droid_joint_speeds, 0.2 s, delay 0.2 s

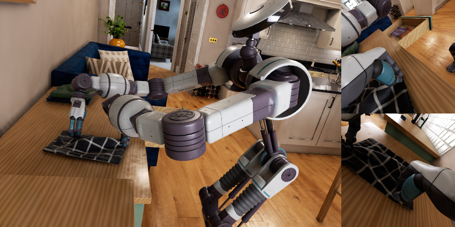R joints 83 28 -49 68 85 -77 -59, 845 -124 842, 1 1 -100, 11 99 1, 20, tips 21 38 153, 30 78 155, 6 78 155. L joints 104 33 -95 99 106 -54 -46, 615 -52 845, -6 1 -100, 23 97 0, 0, tips 21 -47 154, 30 -62 155, 6 -62 153. Torso joints 444. Base. Camera 659 1044 1436, -20 -91 -35, -98 16 15

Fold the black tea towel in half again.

[0.00, 0.00, 0.00, 0.00, 0.00, 0.00, 0.00, 0.82, 0.000, 0.000, 0.000, 0.000, 0.000, 0.000, 0.000, 0.000, 0.000, -0.01, -0.09, 0.02, -0.18, 0.14, -0.17, -0.05, 1.00, 0.000, 0.000, 0.000, 0.000, 0.000, 0.000, 0.000, 0.000, 0.000, 0.000, 0.000, 0.000, 0.00]
